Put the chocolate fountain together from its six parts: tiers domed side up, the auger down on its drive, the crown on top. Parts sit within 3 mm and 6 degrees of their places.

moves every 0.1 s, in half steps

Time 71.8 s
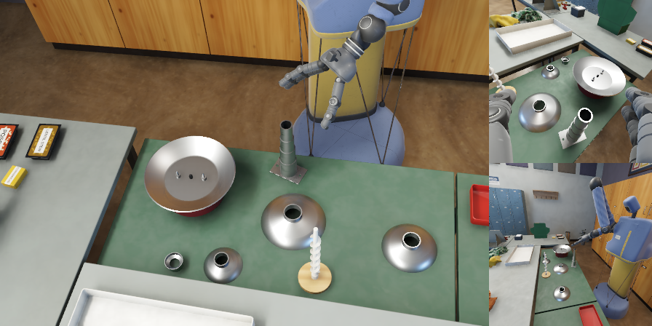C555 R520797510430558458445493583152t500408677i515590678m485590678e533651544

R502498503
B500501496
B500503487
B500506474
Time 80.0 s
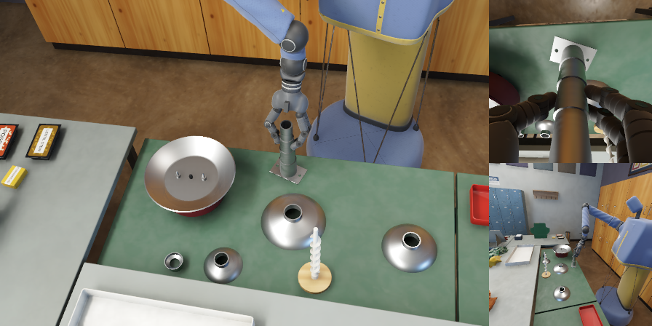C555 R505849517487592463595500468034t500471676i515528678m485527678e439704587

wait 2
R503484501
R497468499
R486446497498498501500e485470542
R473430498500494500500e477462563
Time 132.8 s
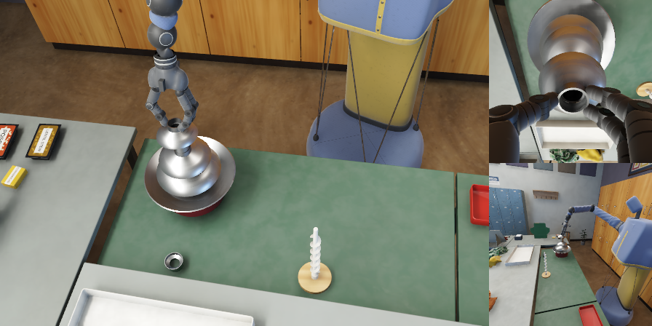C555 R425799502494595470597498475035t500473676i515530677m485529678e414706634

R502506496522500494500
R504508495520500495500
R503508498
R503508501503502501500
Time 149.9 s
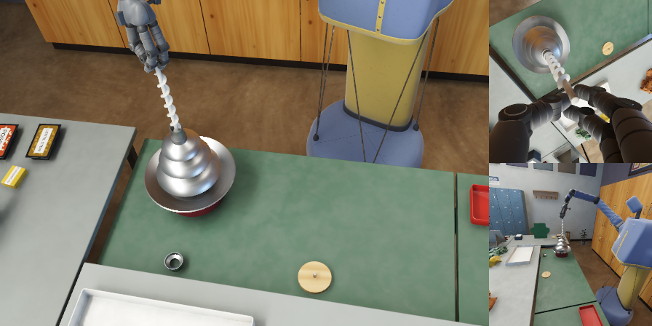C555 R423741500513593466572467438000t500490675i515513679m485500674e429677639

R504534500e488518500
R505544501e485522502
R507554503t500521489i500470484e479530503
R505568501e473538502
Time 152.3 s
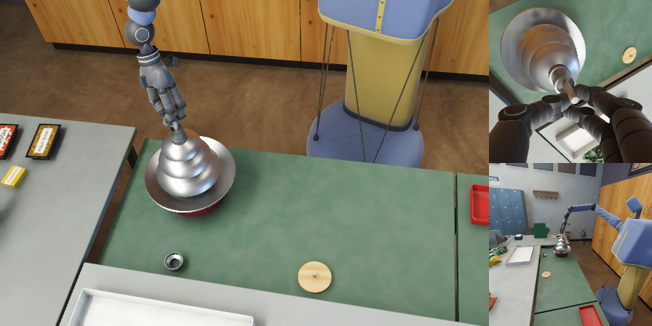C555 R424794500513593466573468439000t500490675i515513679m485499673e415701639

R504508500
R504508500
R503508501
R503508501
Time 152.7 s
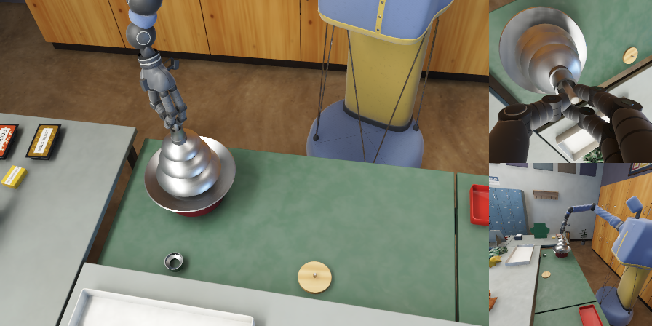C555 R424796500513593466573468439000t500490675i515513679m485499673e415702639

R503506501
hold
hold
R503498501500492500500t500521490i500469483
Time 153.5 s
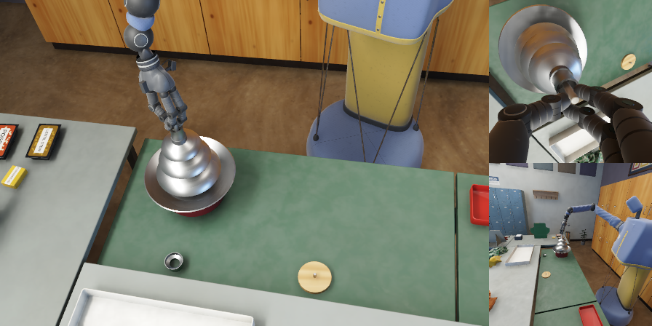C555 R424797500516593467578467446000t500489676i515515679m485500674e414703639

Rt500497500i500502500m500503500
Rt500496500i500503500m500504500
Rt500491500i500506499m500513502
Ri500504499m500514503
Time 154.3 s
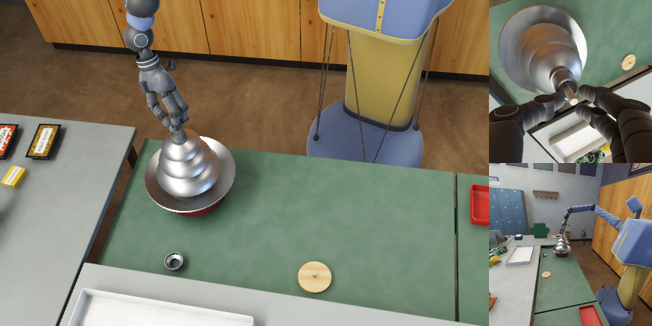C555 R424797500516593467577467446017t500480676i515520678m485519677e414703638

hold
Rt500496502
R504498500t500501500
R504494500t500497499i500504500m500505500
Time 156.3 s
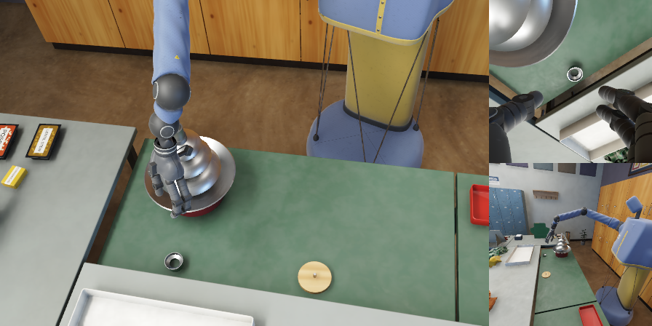C555 R419829452485595475562489422079t500448677i515550678m485550678e438719580

R493598450500518516500
R493598453500516516500
R492600456500516516500e562588421
R491600458498516515500
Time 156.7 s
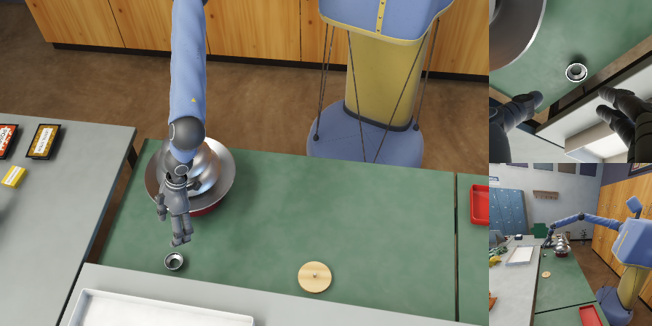C555 R416850441472594479552496415079t500448677i515550678m485550678e449735563

R492596463498514515500e556610438
R491592470498510513500
R496574481500506507500
R497550490499504505500
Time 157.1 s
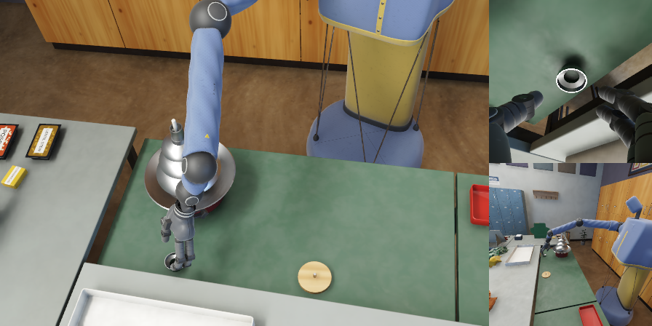C555 R414869434464591481546500411079t500448677i515550678m485550678e460754553

R499528498
R503514501
hold
hold
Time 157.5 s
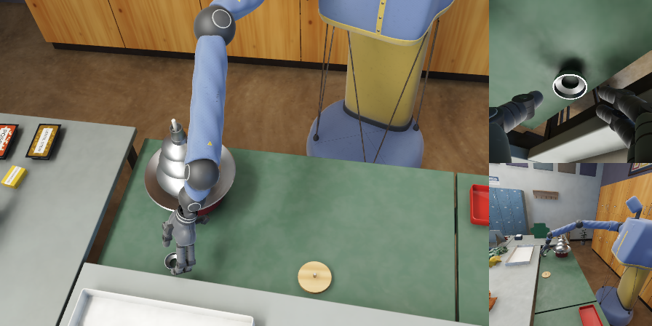C555 R414874433463591481545500411079t500448677i515550678m485550678e461758552

hold
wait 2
R500496504
hold
hold
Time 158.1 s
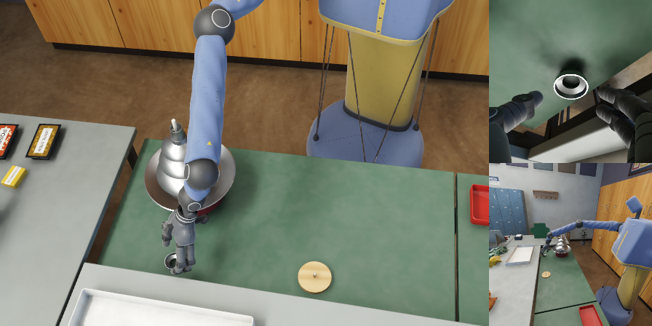C555 R413874434463591481545500411079t500448677i515550678m485550678e461757552

hold
R501514502t500502500i500498500m500498500
R499532503t500508500i500494500m500494500
R499540503501502502500t500501500i500499500m500499500
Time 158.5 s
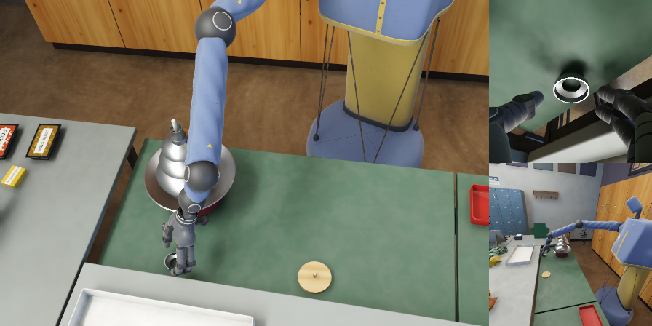C555 R413877434463591481545500411075t500451677i515548678m485548678e461760552

R501532502t500511498i500491499m500491499
R501516502t500501500i500498500m500498500
Rt500507500i500494500m500494500
R502494503t500496501i500502501m500502501
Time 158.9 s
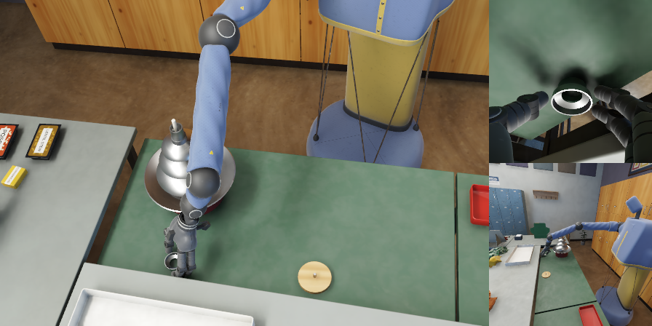C555 R413882434462591482544500410064t500457676i515543678m485543678e463764551

Rt500503500i500496500m500497500
Rt500505500i500495500m500495500
Rt500505500m500495500
Rt500505500i500495500m500495500
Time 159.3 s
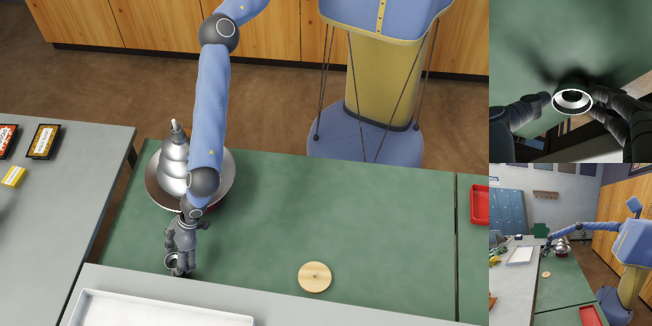C555 R413882434462591482544500410055t500461676i515539678m485539678e463764551

Rt500505500i500495500m500495500
Rt500501500i500499500m500495500
Rt500499500m500499500
Rt500511497i500491498m500493498
Rt500523493i500483496m500485496
Rt500531490i500477494m500478494
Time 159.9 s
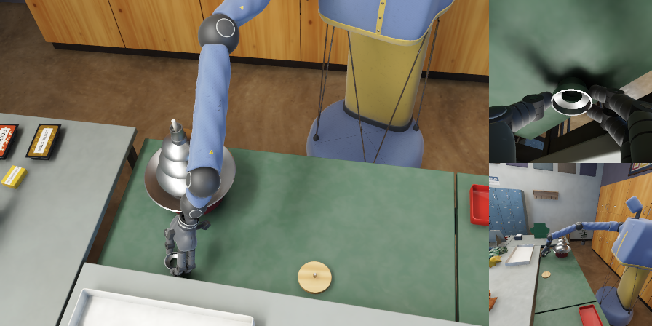C555 R413882434462591482544500410048t500465676i515536678m485535678e463764551

Rt500529490
Ri500476493m500477494
hold
hold
R505482501
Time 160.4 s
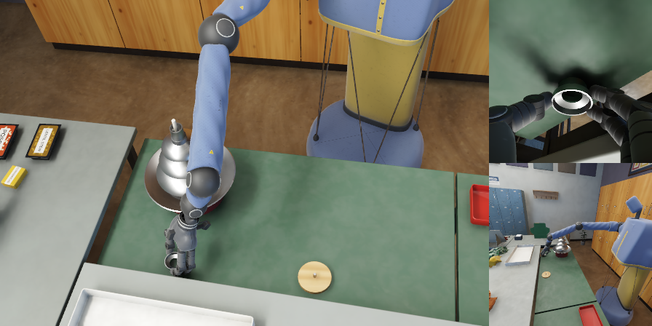C555 R413882434462591482544500410047t500465676i515536678m485535678e463764551

R510466501
R524444502498496501500
R543430505498494501500
R558416503500492500500e491438508
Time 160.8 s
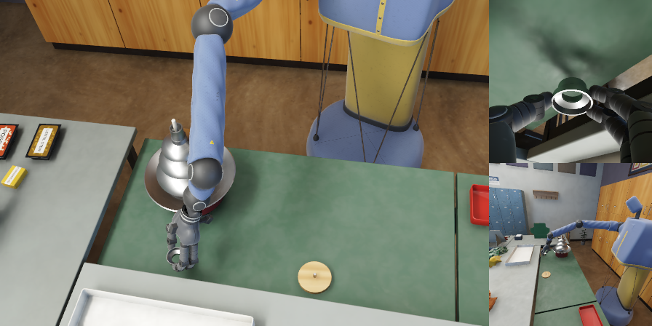C555 R417872434462590480546500411047t500465676i515536678m485535678e458755554

R566414505501492502500e490450511
R570410504499490503500
R569410510499490503500
R561404517499488503500
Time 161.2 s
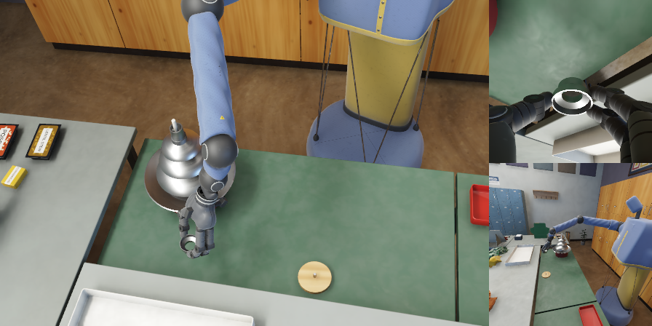C555 R431854435461589476552500415047t500465676i515536678m485535678e454741558

R555404525499488503500
R543400540499488503500e473432540
R533402548499486503500e469428549
R521402558499486503500e462430560
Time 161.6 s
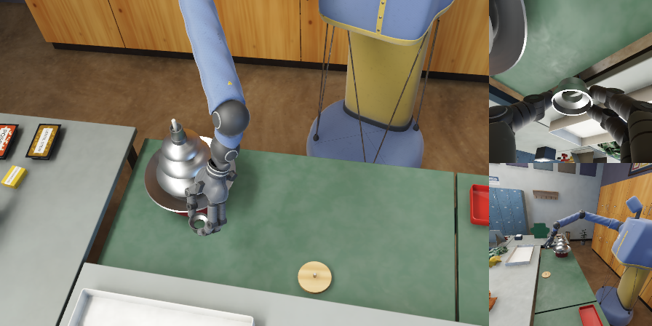C555 R440834443461587471560500420047t500465676i515536678m485535678e447725568

R510406564498486501500e456440566
R502408569498486501500e452444575
R495412573499486503500e454448579
R490414576499486503500e454454583
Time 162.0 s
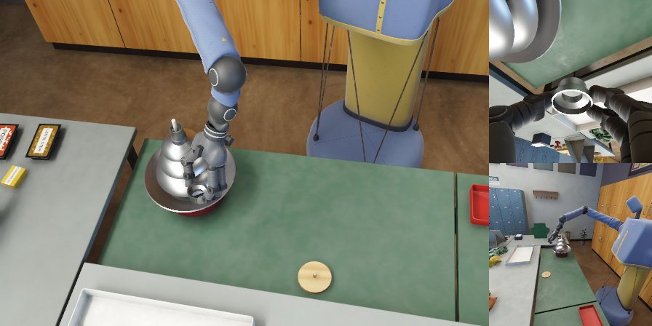C555 R441815457463586465569500427047t500465676i515536678m485535678e437711584

R488416577498488501500e456458590
R486418581498488501500e456462594
R482420583499488503500e458466597
R479424585499488503500e459472602
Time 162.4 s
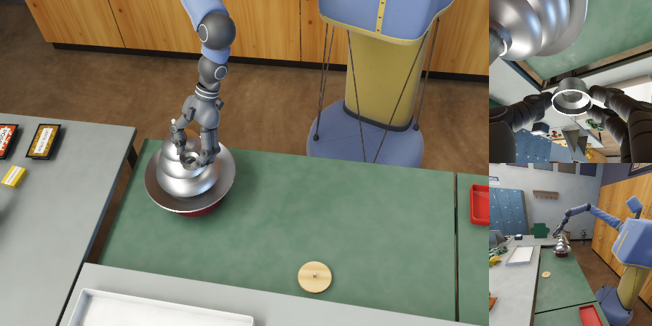C555 R437798473465584460575500434047t500465676i515536678m485535678e428701605

R475432587499488503500e459480606
R471446592498488501500e458492609
R466462595500490500500e457504612
R466488583500492500500e462518595
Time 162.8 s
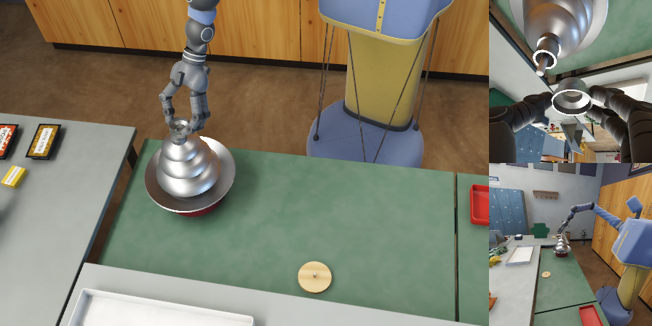C555 R431786493467583455580500441047t500465676i515536678m485535678e419698629

R472512566e467528573
R484530543500498500500e476530545
R493534523501498502500
R501524509
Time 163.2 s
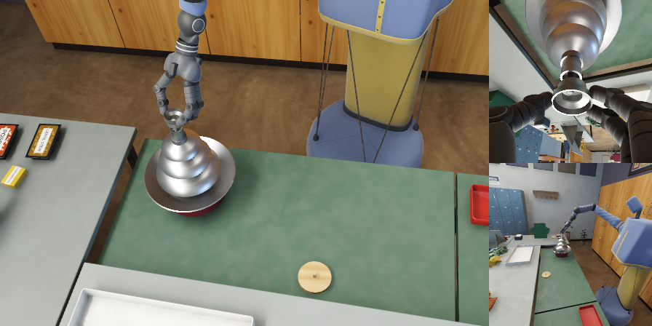C555 R427792503468583454582500443047t500465676i515536678m485535678e414703640

R502510503
R503500501
hold
hold
hold
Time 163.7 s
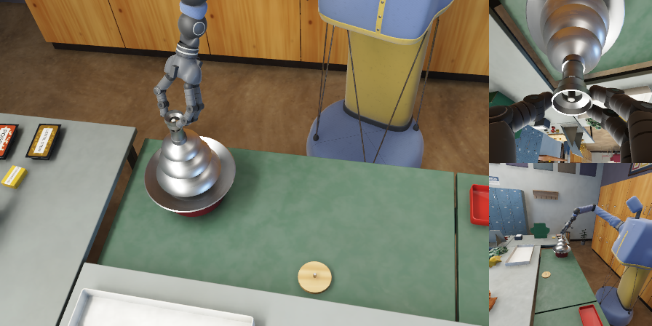C555 R426793503468583454582500443047t500465676i515536678m485535678e414704640

hold
R506496499
hold
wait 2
R503498501
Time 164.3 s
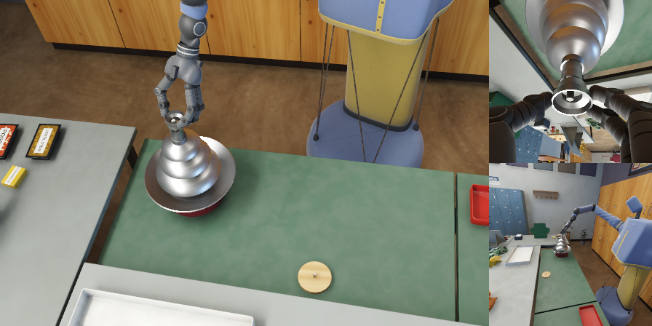C555 R427793503468583454582500443047t500465676i515536678m485535678e414704639

R501504502
R501508502498500501500
R501508502
R503506501
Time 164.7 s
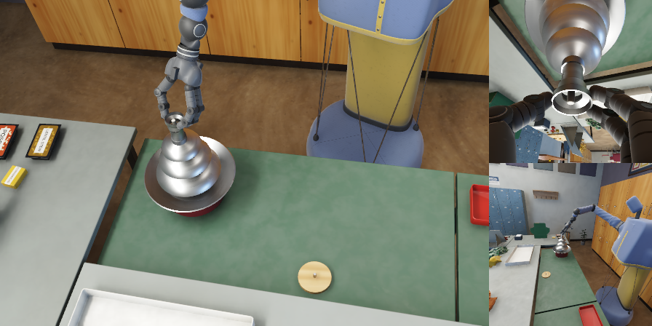C555 R426795503468583454582500443047t500465676i515536678m485535678e413705640

R503504501
R501502497
R500500496
R500500496505500497500
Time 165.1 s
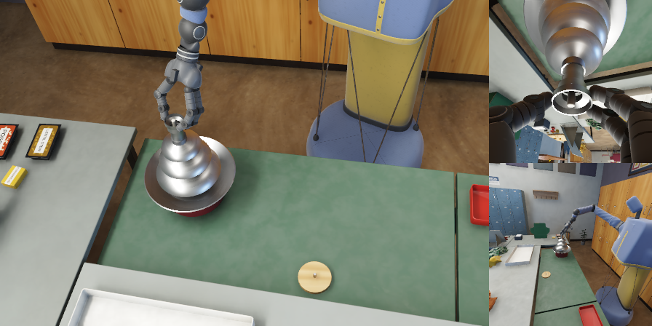C555 R426797502468583454582500443047t500465676i515536678m485535678e413706639

R501502497510500494500
R500504496517500490500
R500506496519500489500e511494468
R502506496514500492500
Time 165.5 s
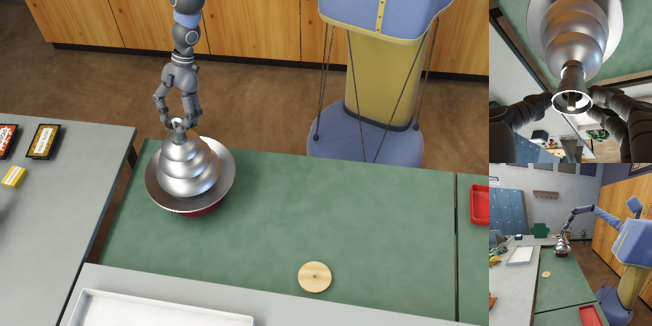C555 R425798501474589463582501443047t500465676i515535678m485535678e415704634

R502506499
R504504502
hold
hold
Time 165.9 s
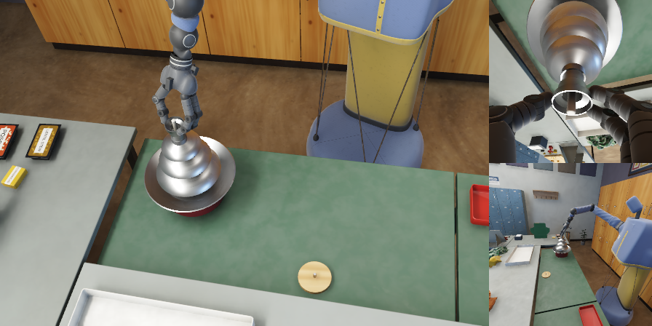C555 R425800501475590465582501443047t500465676i515535678m485535678e415704632

hold
Rt500523493i500481495m500482495
Rt500509498i500493499m500493499
Rt500499500i500501500m500501500
Rt500498500i500502500m500502500
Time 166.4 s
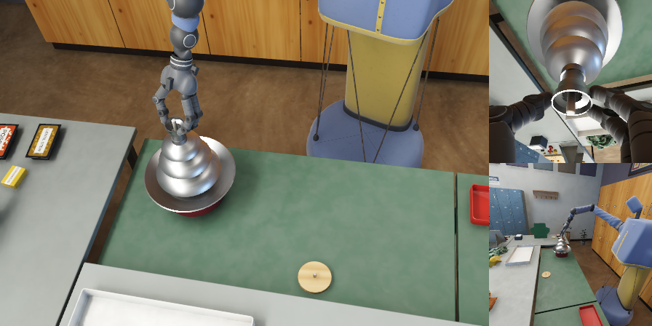C555 R425800501475590465582501443051t500463676i515537678m485536678e415704632

Rt500497500i500503500m500503500
Rt500497500i500503500m500503500
R503496501t500492500i500506500m500506500
Rt500494500i500505500
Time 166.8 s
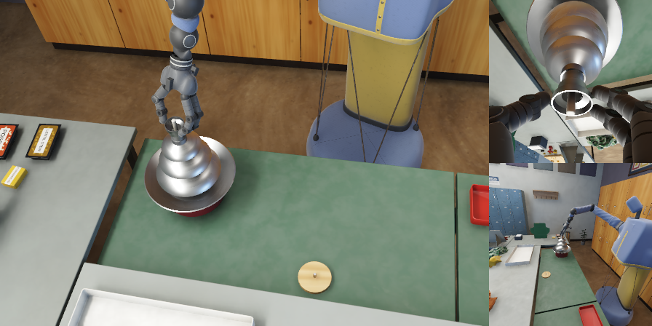C555 R425800501475590465582501443061t500458676i515542678m485541678e415704632

hold
hold
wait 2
R505482504t500492500i500507500m500508500
R508466509t500483500i500516500m500516500
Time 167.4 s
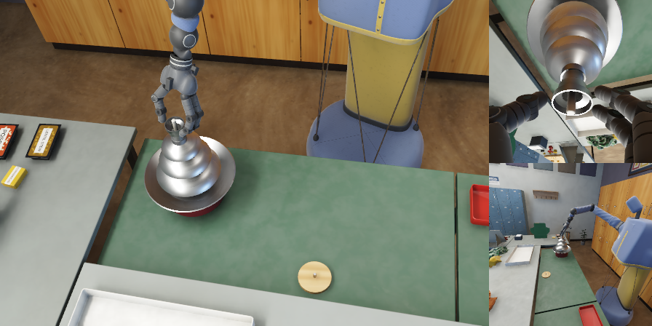C555 R425799501475590465582501443068t500454676i515545678m485545678e415704633

R515442517t500484500i500516500m500516500
R521424523t500490500e508468525
R524410528i500504500e510460529
R525410529e511460531
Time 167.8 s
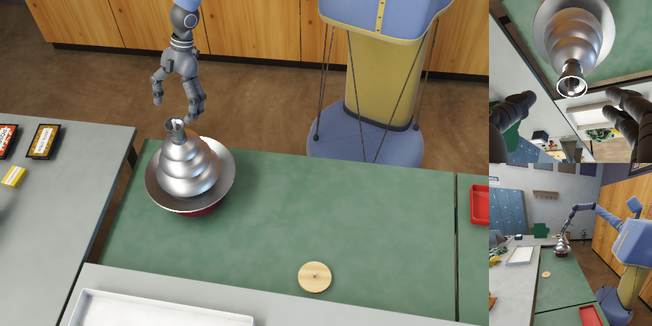C555 R429785506475590465582501443099t500438676i515560678m485560678e417697638

R522426524e515458526
R517446520e521454523
R509468511e514470515
R506482506e504490507
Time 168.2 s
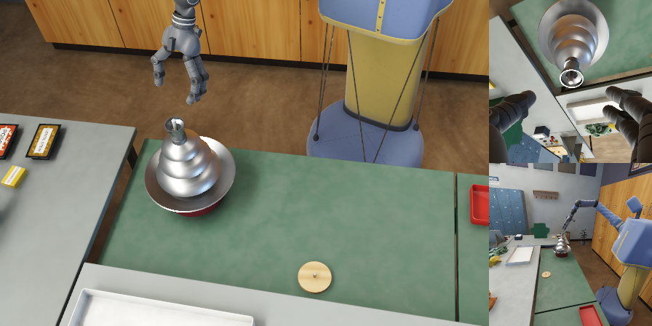C555 R432773510475590464582501443100t500438676i515560678m485560678e421688643

Re498502501
R503494501500500500500
R504496500
hold
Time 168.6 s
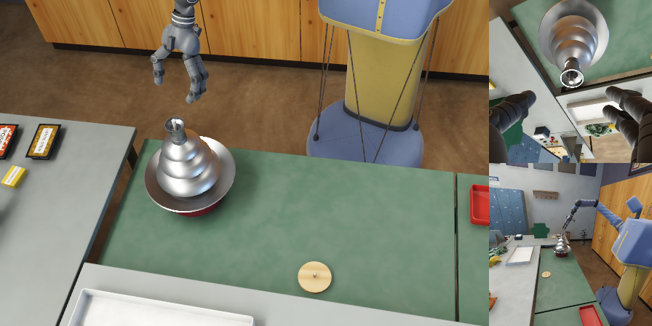C555 R432772510475590465582501443100t500438676i515560678m485560678e421687643

hold
hold
hold
hold
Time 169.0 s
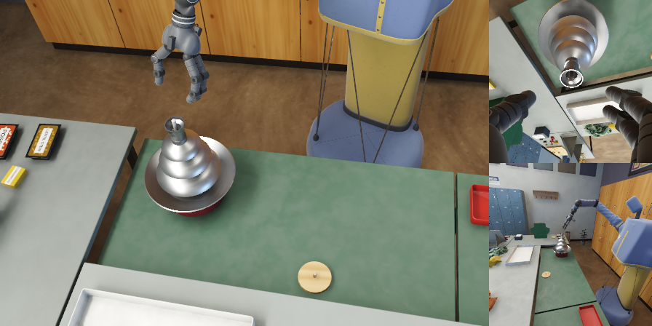C555 R432772510475590465582501443100t500438676i515560678m485560678e421687643

hold
hold
hold
hold
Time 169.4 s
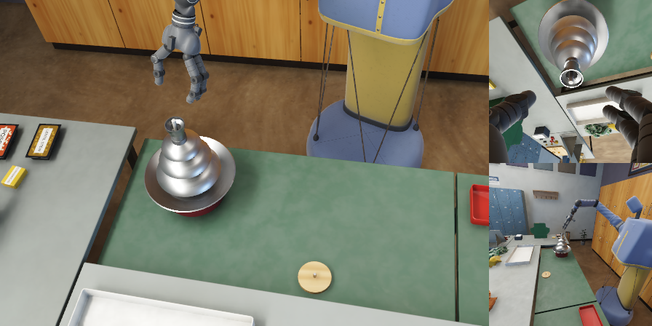C555 R432772510475590465582501443100t500438676i515560678m485560678e421687643

done
